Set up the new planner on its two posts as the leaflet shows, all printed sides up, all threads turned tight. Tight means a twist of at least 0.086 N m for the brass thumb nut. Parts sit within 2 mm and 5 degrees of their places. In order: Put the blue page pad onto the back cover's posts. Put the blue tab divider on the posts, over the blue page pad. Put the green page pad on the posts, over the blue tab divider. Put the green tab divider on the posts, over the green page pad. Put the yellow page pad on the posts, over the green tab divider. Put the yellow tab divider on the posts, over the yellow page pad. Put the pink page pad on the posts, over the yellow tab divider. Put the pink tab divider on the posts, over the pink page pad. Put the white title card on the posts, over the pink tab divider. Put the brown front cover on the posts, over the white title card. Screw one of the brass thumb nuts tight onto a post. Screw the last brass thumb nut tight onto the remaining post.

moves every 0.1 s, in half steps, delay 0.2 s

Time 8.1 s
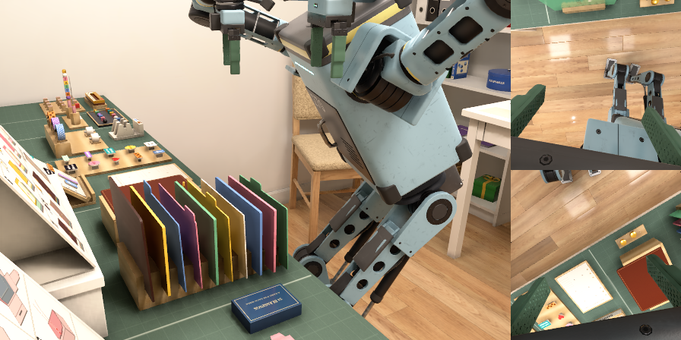C522 R486553528500600500518500402110e469522599 L533545475501600500482500598110e597502433

hold
R500492500e499504496 L500494500e482510479
R500478500e497502490 L501478502e458516454
R502460499500500503500e500492487 L503462500e452508449
R502450499e503480488 L502452499500500503500e461490464
R501450502e506474491 L500452500e473476478
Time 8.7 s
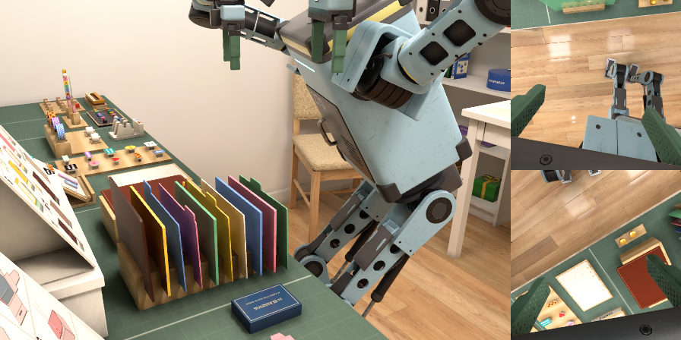C522 R486547528499600499518499402110e469522597 L534539475500600500482500598110e590504426

R500460503e505476494 L500458500500500500500e479468486
R497478500500500497500e503484498 L497474500500500497500e482470486
R496496498e499498498 L497494500e484486489
L497504500
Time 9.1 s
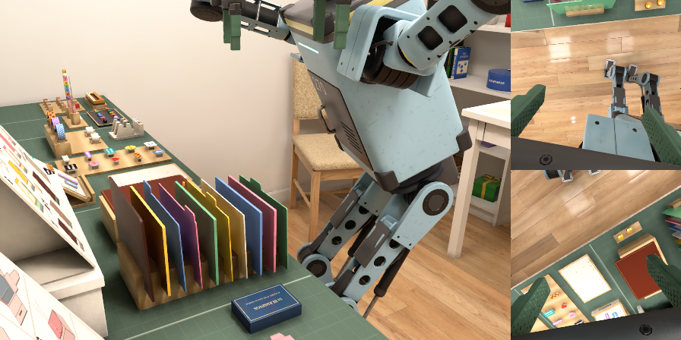C522 R486539528499600499518500402110e470517596 L534531475500600500482500598110e585498422

hold
R503496500
hold
E496500
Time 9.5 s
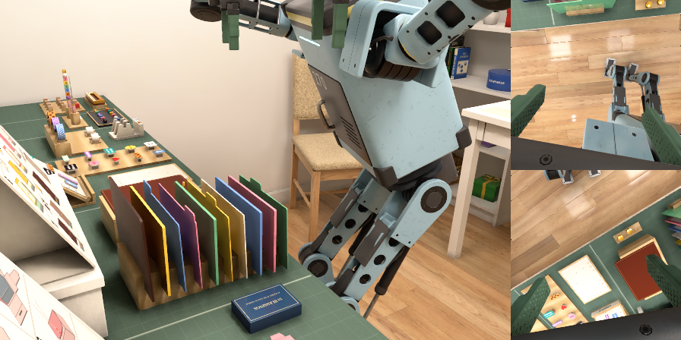C522 R486540528500600500518500402110e469517596 L533532475500600500482500598110e584498422

E477500
E446501
E412501
E387502
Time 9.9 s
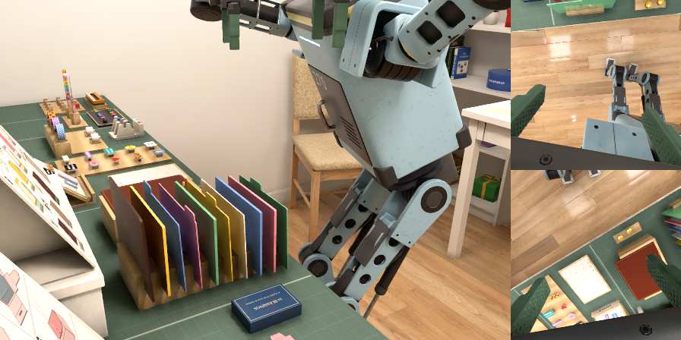C522 R486540528500600500518500402110e469517596 L533532475500600500482500598110e584498422

E377502
L500500500501500498500 E386501
E413501
E448500
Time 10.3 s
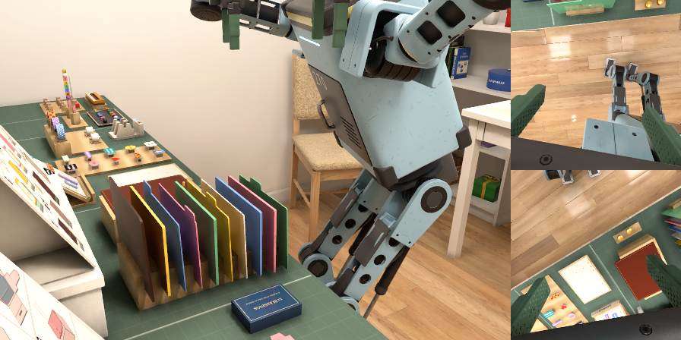C522 R486540528500600500518500402110e469517596 L533532475501600500482500598110e584498422

hold
hold
hold
hold
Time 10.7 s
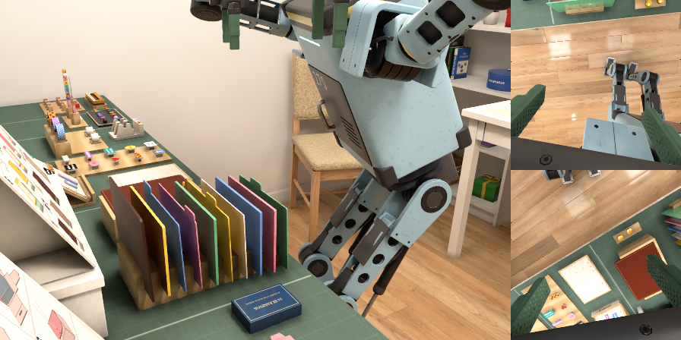C522 R486540528500600500518500402110e469517596 L533532475501600501482500598110e584498422

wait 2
B500501501
B503504505
B507510513
B511518522
B514524529
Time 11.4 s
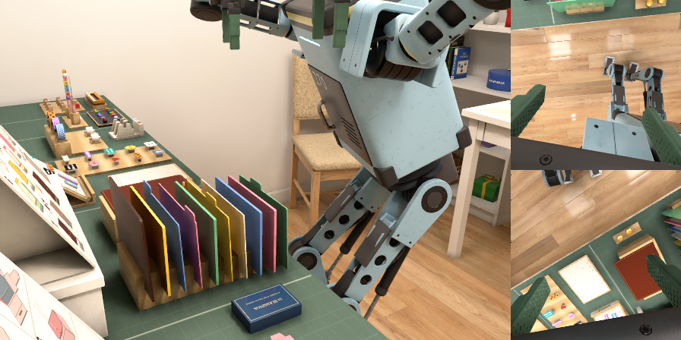C522 R486540526500600499519499402110e468517592 L534531474501600500481500598110e585498420

B517529534
B519532539
B521535542
B521536543
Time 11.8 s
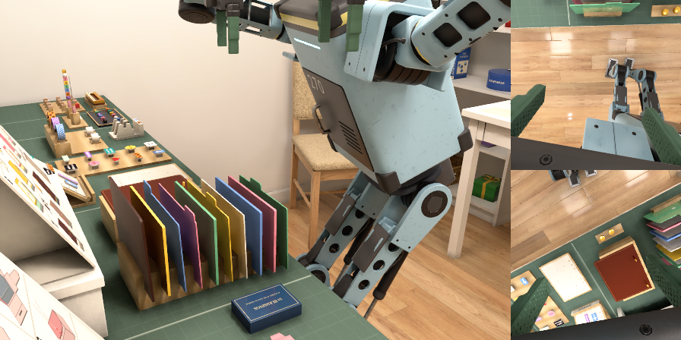C522 R485540506500600499527499404110e460517568 L537532459501600501472500596110e595498409

B521535542
B519533540
L501498503 B517530537
B515526532
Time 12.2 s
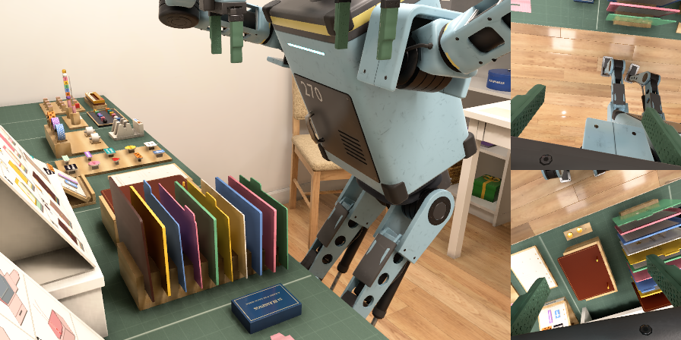C522 R486540478500600500539500408110e454517537 L544532438501600501460499592110e607498396

B512520525
B509513517
B504506508
hold
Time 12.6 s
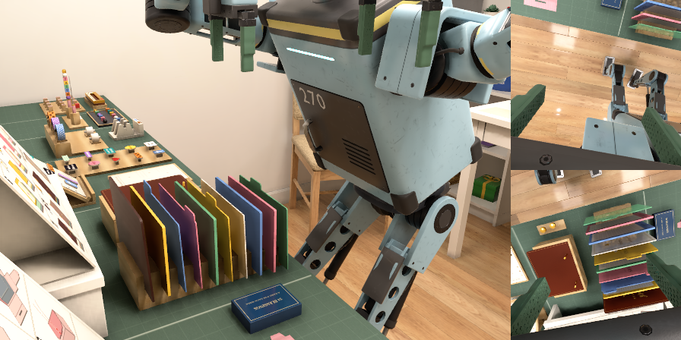C522 R490540458500600500548500412110e453517518 L552532423501600501452499588110e616498389

hold
hold
hold
R499500497500500500460
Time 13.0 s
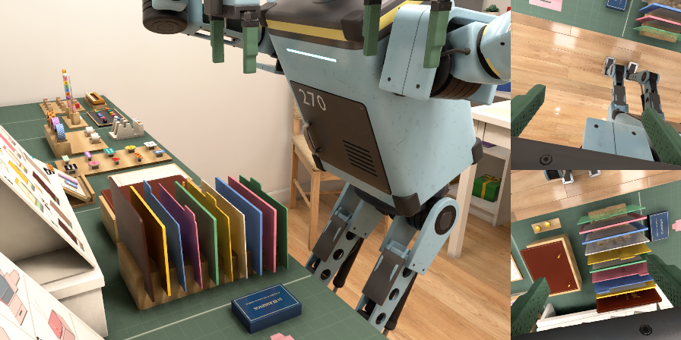C522 R490540459500600499548499412110e453517518 L552531424501600501452500588110e617498389

R500500500500502500460 L496500495
R500500500499506497460e500484509 L491500488
R502500496498518495460e498476517 L477500467
R501500494499530493460e500466521 L463500443
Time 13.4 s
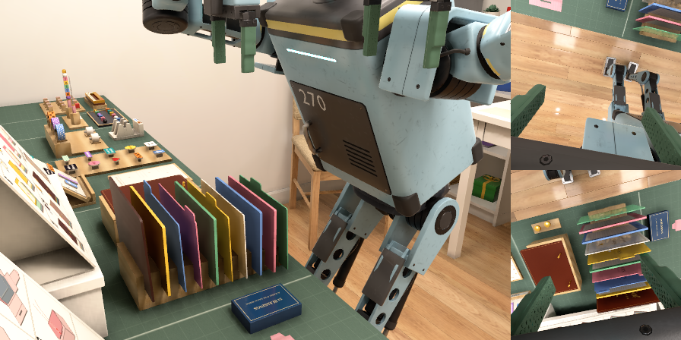C522 R490540458500600499547499412083e452516518 L551532423501600501452500588110e616498389

R500500491499542490460e502456526 L448500424
R501498489495552488469e500458530 L441498413
R502498488496558486500e496478523 L444500419
R501500487496558486500e493496517 L454502434
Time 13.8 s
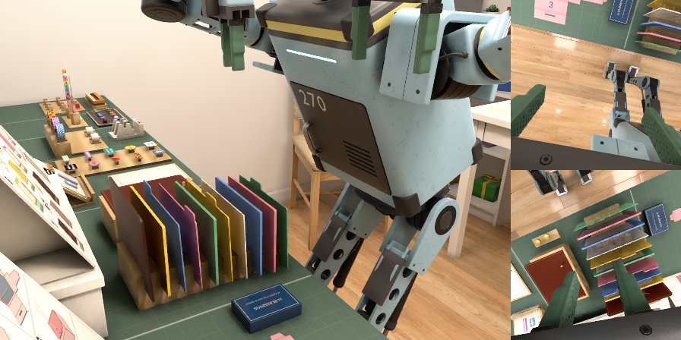C522 R490540457506600497523496403026e453508524 L542531410501600502452499588110e611498386

R501500487496558486500e493500512 L471500457
R501500487494558485500e492496518 L485500478
R502498488494558485500e493496517 L495498493
R501500487496560486500e493498517
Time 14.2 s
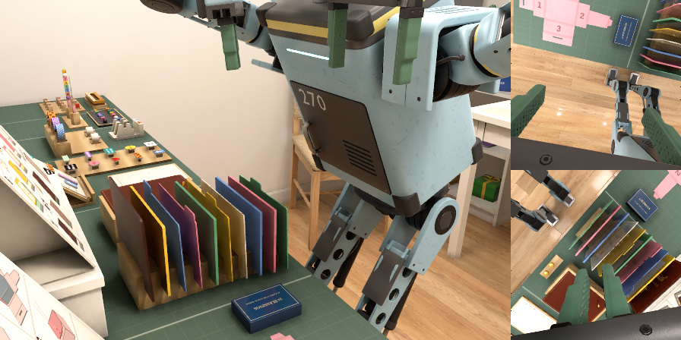C522 R490540453514598489474493404016e451507527 L534532397501600502452499587110e607497385

R499504486497560485500e492506511
R499512486496558486500e489512512
R499534486496556486500
R498560487496552486500
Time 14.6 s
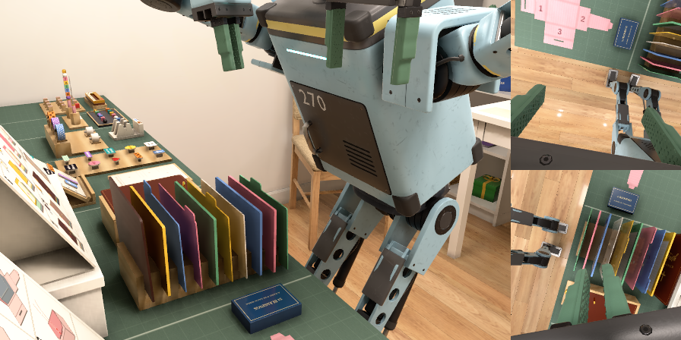C522 R490541451518596480439495421016e449508530 L534531397501600501452499587110e607497385

R497588489497542489500
R498608492497530494500
R498618495499518497500
R498614499
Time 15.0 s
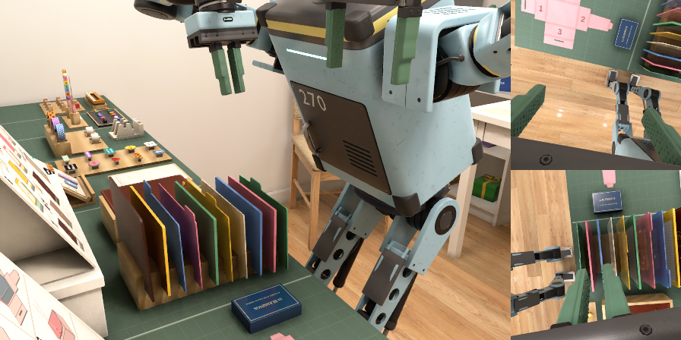C522 R490555448517594472415499447016e445516532 L534532397501600501452499587110e607497385

R500598500
R500576500e494532499
R500546500
R500522500
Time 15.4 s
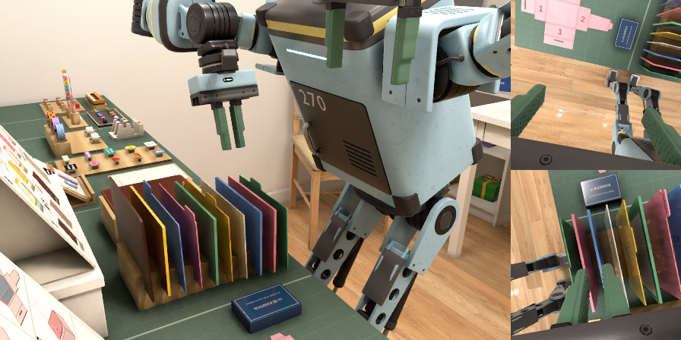C522 R490578448517594471413500451016e443526531 L534532397501600501452499587110e607497385

R500508500
hold
R500500500
hold
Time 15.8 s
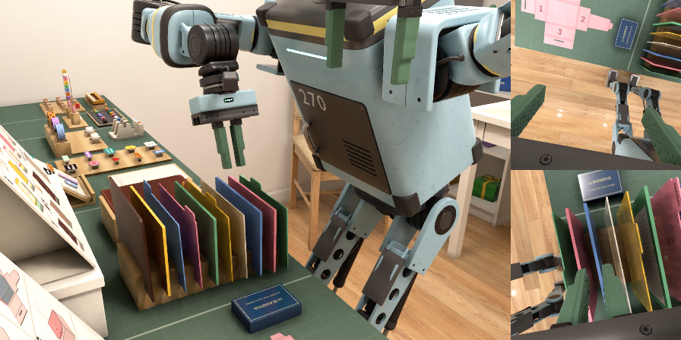C522 R490583448516594471413500451016e443527531 L534532397501600501452499587110e607497385

R500502500
R500508500
R498516499498502499500
R498532499
R497548501
R500556500
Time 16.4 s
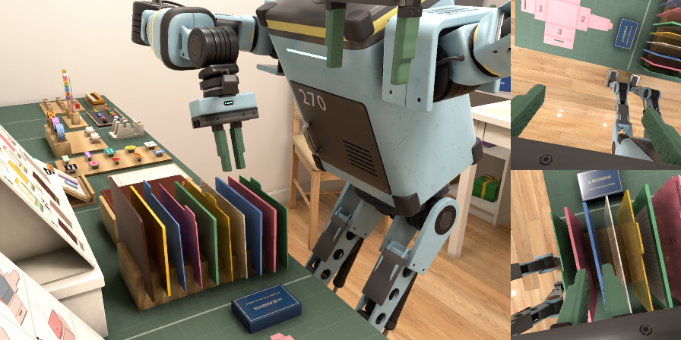C522 R490585448517594470412500452016e443529531 L534532397501600501452499587110e607497385

R500554500
R500542500
R500524500500500500484
R498510499
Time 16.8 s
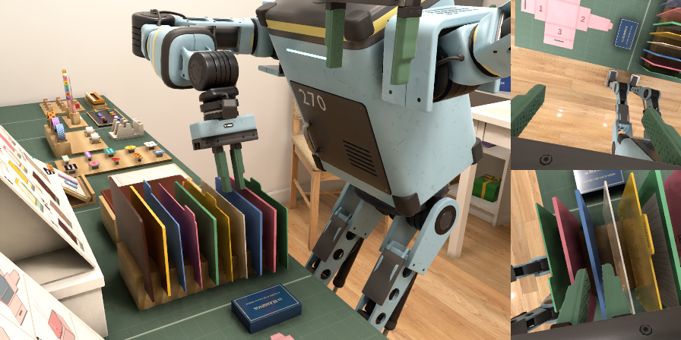C522 R490597448517594470413500452016e442535531 L534532397501600501452499587110e607497385

hold
hold
R500500500
R500492500
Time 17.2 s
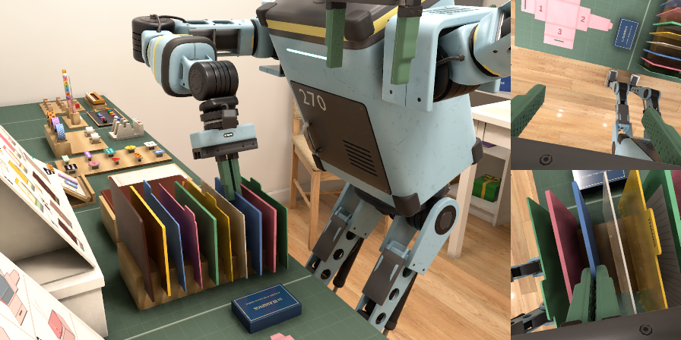C522 R490598448517594470413500452004e442536531 L534532397501600501452499587110e607497385

R500474500
R500436500
R500402500e503442506
R500382504e505430512
R496378511
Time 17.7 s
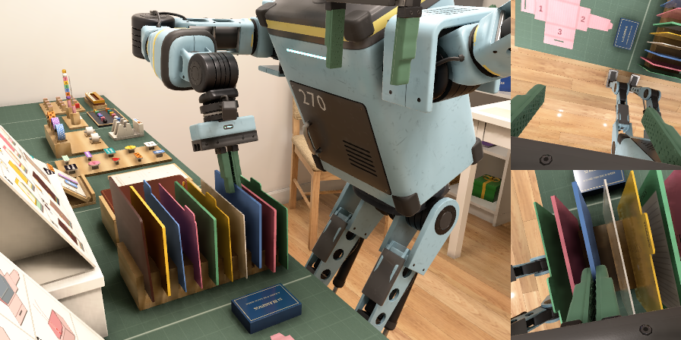C522 R490586448517594470412500452004e443529531 L534532397501600501452499587110e607497385

R486384526501502498500
R477400542498504495500
R468434558497512485500
R460466569493520476500
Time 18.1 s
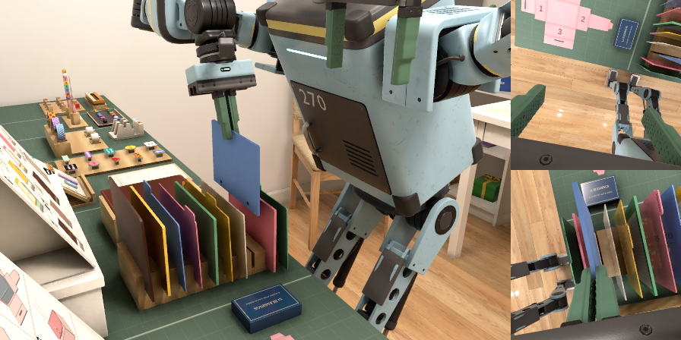C522 R488564452517594470412501453004e442517538 L534532397501600501452499587110e607497385

R453486570490528465500
R446492566489534458500e481550631
R441496561488538455500
R438494559488540455500
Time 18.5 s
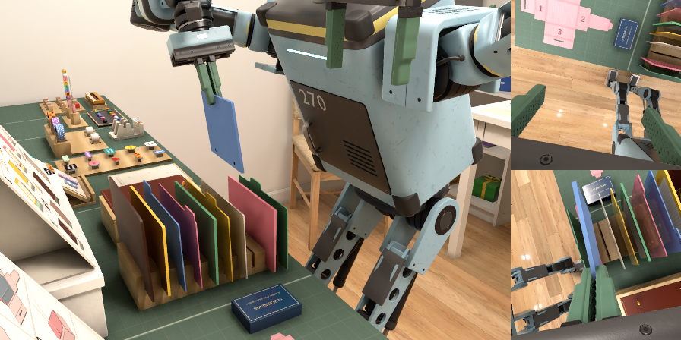C522 R477557468532585458407521471004e437525563 L534532397501600501452499587110e607497385

R433496559487540454500
R432496558487538454500
R430506557487538454500
R428518556487538454500
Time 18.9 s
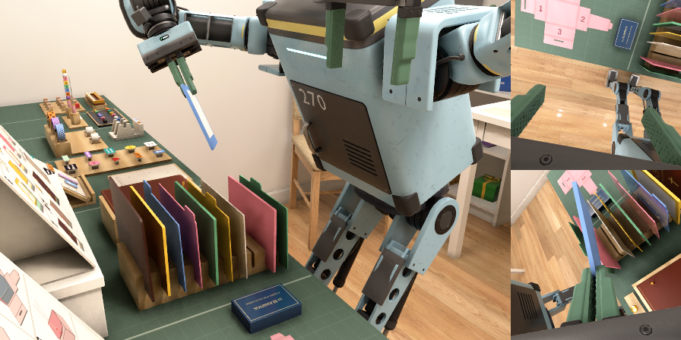C522 R465556479542569441412547492004e440537589 L534532397501600501452499587110e607497385

R431538556487538454500
R434554550487540454500
R444570540487540454500
R458578527487540454500
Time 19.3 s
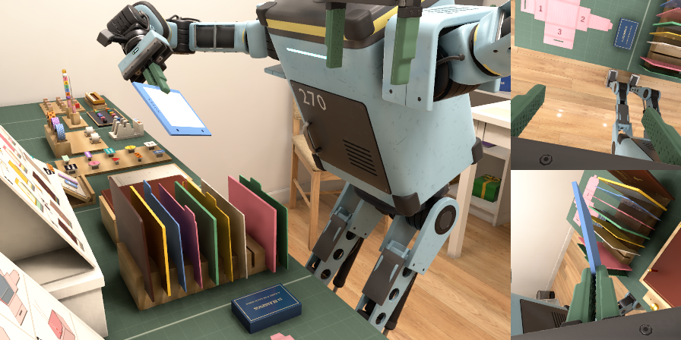C522 R448563493542545421437577510004e450546608 L534532397501600501452499587110e607497385

R473582512487538454500e530528532
R486582501487538457500
R490582497488534459500
R495576497490530465500
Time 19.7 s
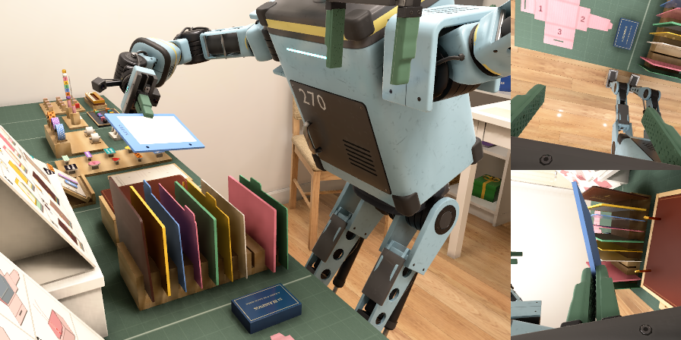C522 R442578496530526408466593515004e457553616 L534532397501600501452499587110e607497385

R496564498493522476500
R498548499497512485500
R498528499
R500512500499502497500
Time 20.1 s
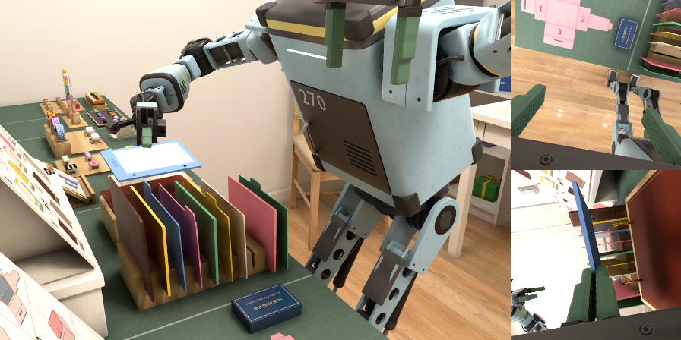C522 R441594496516515402491599514004e461562617 L534531397501600501452499587110e607497385

hold
R500500500
hold
hold
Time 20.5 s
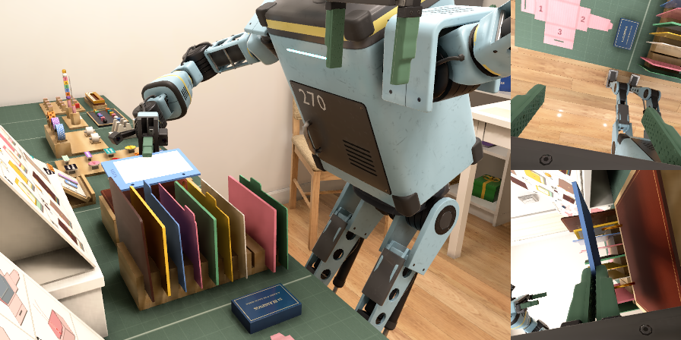C522 R441596496515515402493599514004e461563617 L534532397501600501452499587110e607497385

R500500504
R499500506
R499504506
R499510502
R500514500
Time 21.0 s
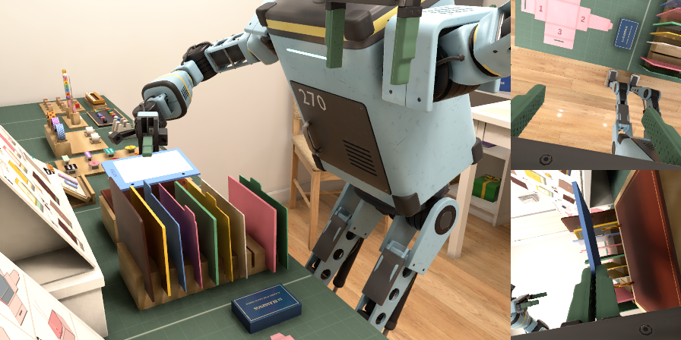C522 R440597497515514402493599514004e461563617 L534532397501600501452499587110e607497385

R500514500
R500512500
R500510500
R500510500
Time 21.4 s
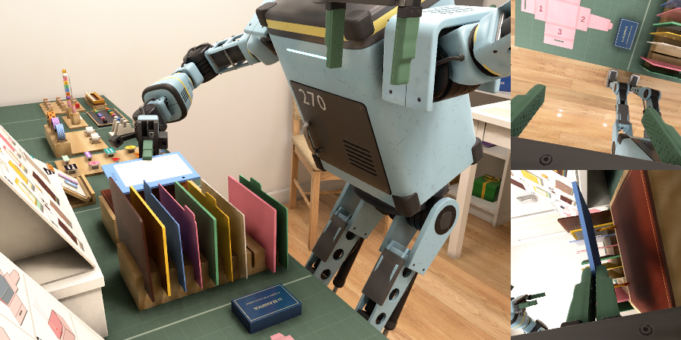C522 R440600497515514402493599514004e461564617 L534532397501600501452499587110e607497385

R500512500
R500516500501500503500
R500518500503500504500
R501520498504500502500
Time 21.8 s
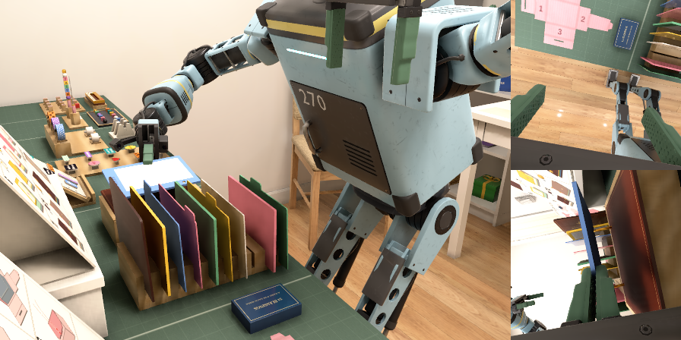C522 R440602497515515402493599514004e461566616 L534532397501600501452499587110e607497385

R501520498504500502500
R500516500504500502500
R500514500504500502500
R500508500
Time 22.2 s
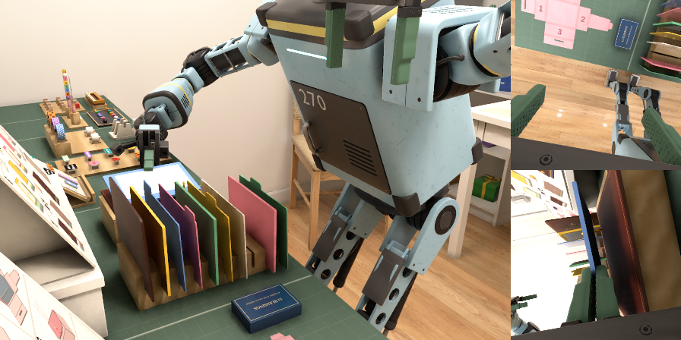C522 R441607497515518403491598517004e461567615 L534532397501600501452499587110e607497385

R500504500
R500502500
hold
hold
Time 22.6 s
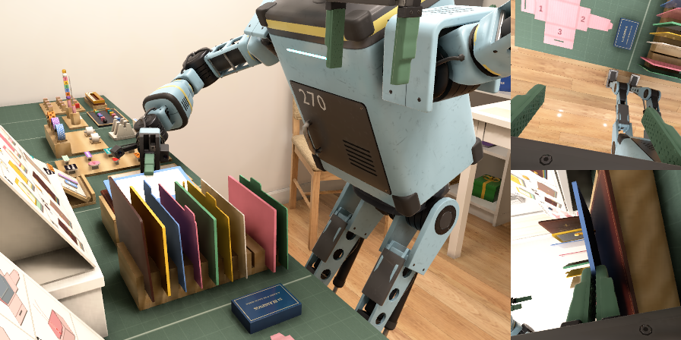C522 R441608497515519403490598517004e461567615 L534532397501600501452499587110e607497385

hold
R500500500502500501510
R500500500502500501509
hold
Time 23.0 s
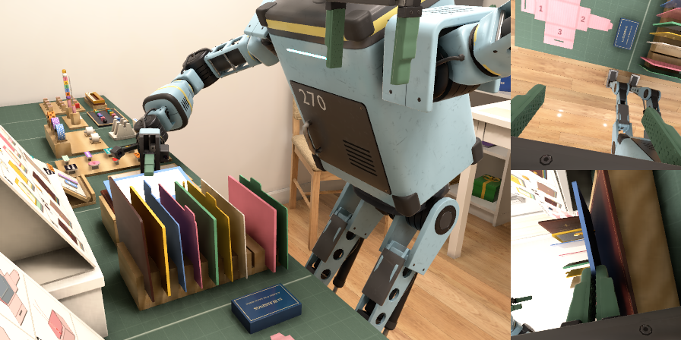C522 R441608497515519403490598518011e461567615 L534532397501600501452499587110e607497385

hold
R498498504
R493498512
R487496523
R481494535
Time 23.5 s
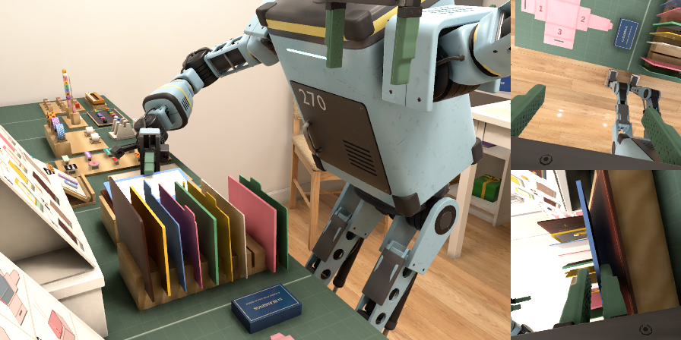C522 R440608498515519403490598518013e461567616 L534532397501600501452499587110e607497385

R481492535500500500504
R487490525
R493476512501498503500
R498452504502492508500
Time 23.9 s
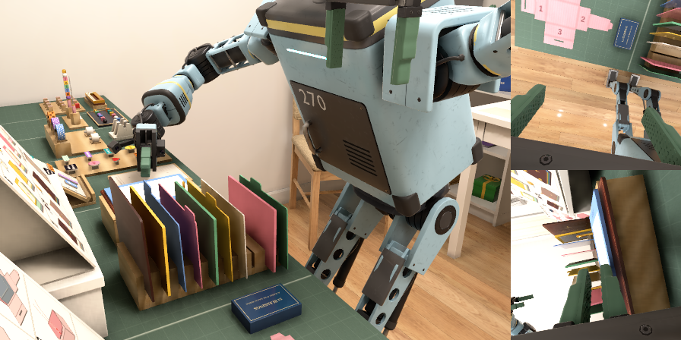C522 R437607504515519403490598518017e463563619 L534532397501600501452499587110e607497385

R504430502505484516500
R506414501508476527500
R510408494510468535500
R513406480512462541500
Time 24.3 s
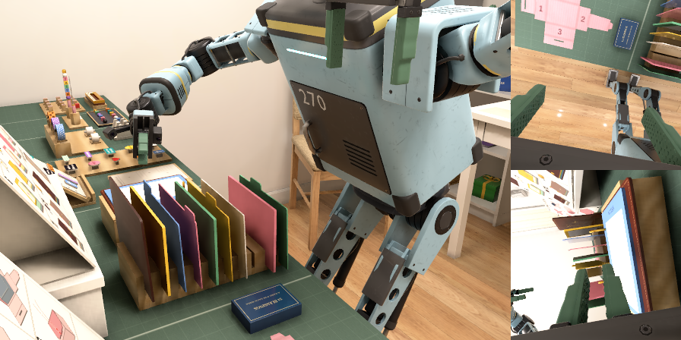C522 R436595505521523405480596519017e462556620 L534532397501600501452499587110e607497385

R519416458513460543500
R525434434513462543500e442480432
R531458414513462543500
R532482404513460543500
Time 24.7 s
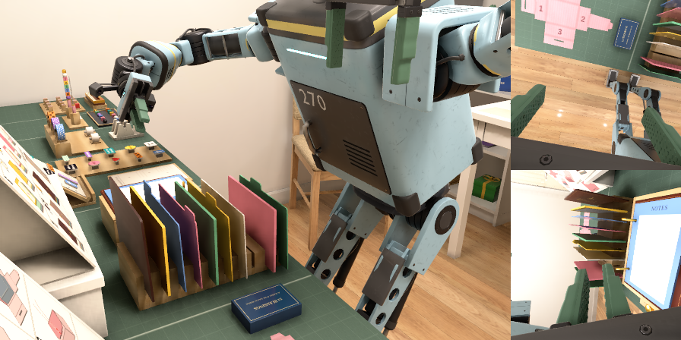C522 R440576499536540416447583517017e453551611 L534532397501600501452500587110e607496385

R533498399513460543500
R533504397513462543500
R532506396513462543500
R532508396512460545500e472462364
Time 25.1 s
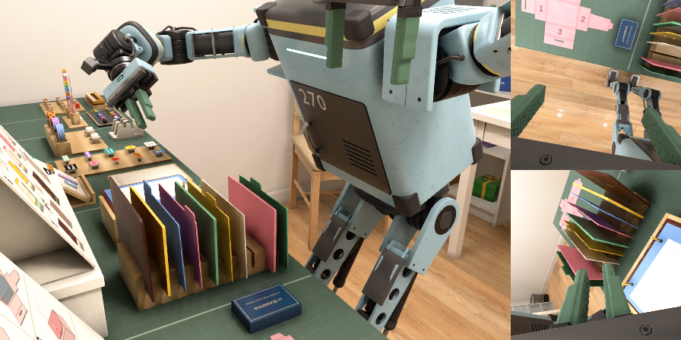C522 R447573475542563435418557502017e440548586 L534532397501600501452500587110e607496385

R529506397512460545500
R529504397513462543500
R528508399511462542500
R526512403511462542500
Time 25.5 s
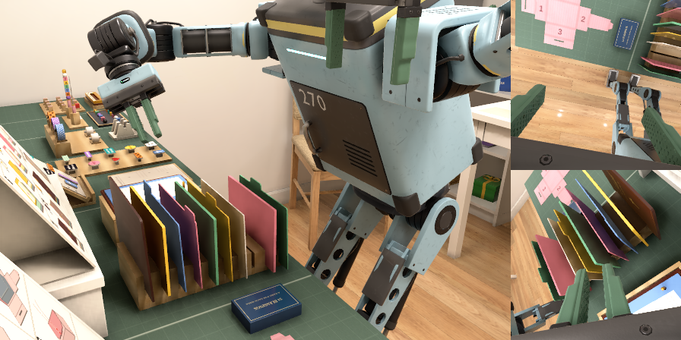C522 R453574456537579451407532482017e436539555 L534532397501600501452500587110e607497385

R523518412511466538500
R518526430509472533500
R512532454505480523500
R505532475502490513500
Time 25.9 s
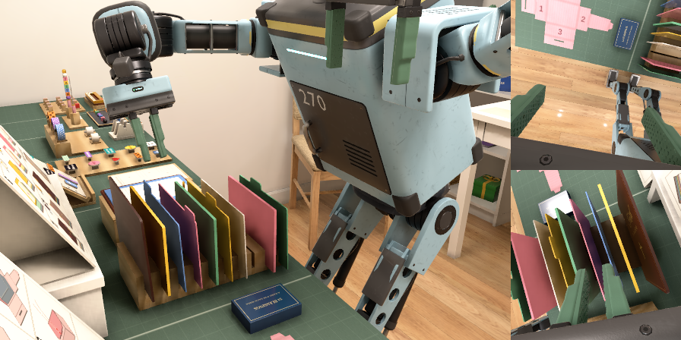C522 R458578434521592468410505456017e443534528 L534532397501600501452499587110e607497385

R500528491500496504500
R499518497
hold
hold
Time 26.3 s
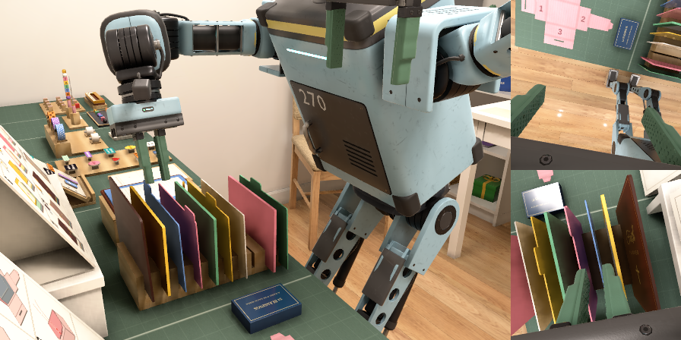C522 R459584431517594470413500451017e445535524 L534532397501600501452499587110e607497385

R502500501
hold
hold
hold
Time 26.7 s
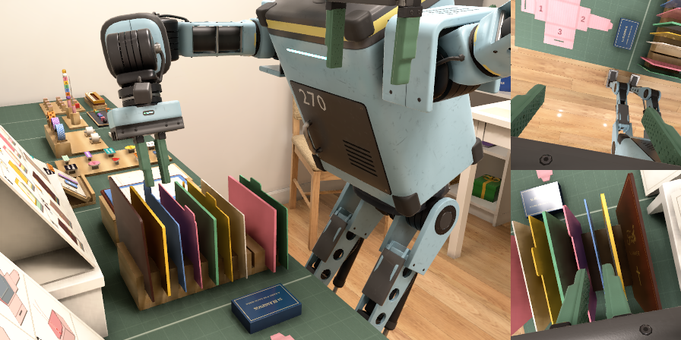C522 R459584431517594470413500452017e445535524 L534532397501600501452499587110e607497385

R498510499
R498520499
R498540499
R500552500
R500546500
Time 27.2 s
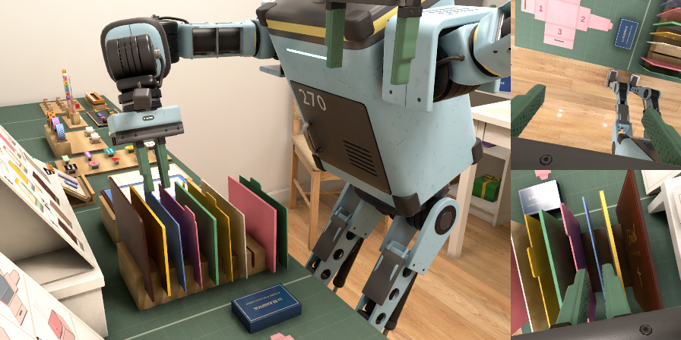C522 R459588431517594470412501452017e445538524 L534532397501600501452499587110e607497385

R500526500500500500483
R498512499 L500500500
R500504500
hold
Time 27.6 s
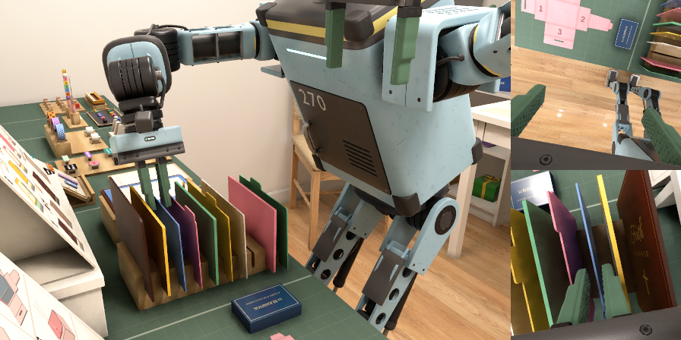C522 R459595431517594470413501452002e445541524 L534532397501600501452499587110e607497385

R500498500
R500488500
R500472500
R502436501
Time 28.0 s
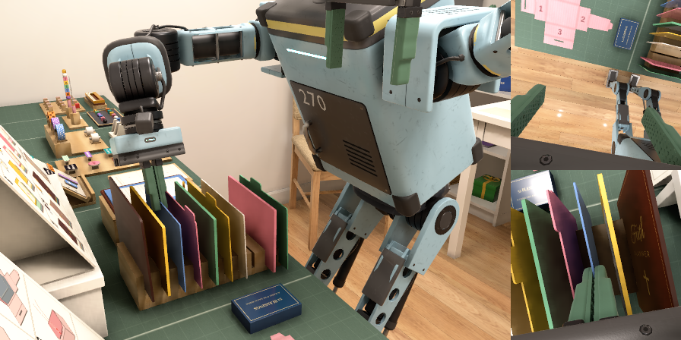C522 R459594431517594470413501452001e445541524 L534532397501600501452499587110e607497385

R502404501e503442499
R498382504
R497378510
R487386527
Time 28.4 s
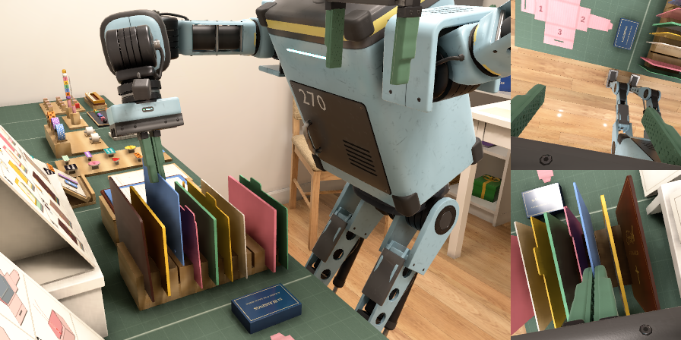C522 R459576431517594470412500452001e446530524 L534531397501600501452499587110e607496385

R476400544498504495500
R469432561496512486500
R467466573493520476500
R469488581490530465500
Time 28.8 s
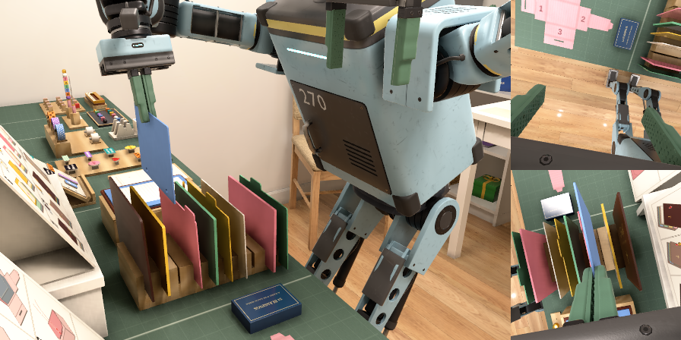C522 R455555440520593468411504455001e444522532 L534532397501600501452499587110e607496385

R474494584489536458500
R481494588488538455500
R485494590487538454500e488544630
R487494591487538454500e500542632
